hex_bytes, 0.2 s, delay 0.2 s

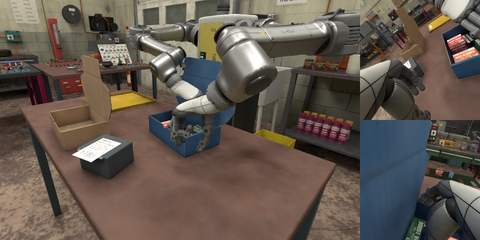R 84 276 739, 38 91 19, 58 -7 -81, 94, tips 10 -4 134, 25 105 135, 7 106 135, -11 106 131. L 29 251 459, -7 100 5, 84 9 -53, 40, tips 14 -23 134, 26 -78 135, 6 -79 135, -11 -43 71. Base. Camera 383, 0 38 93, 100 -1 0

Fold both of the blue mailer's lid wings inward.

8008008008008008001878008008008008008008008008008008008008008008008008008009EE800800800800800800800800800800800800800800800
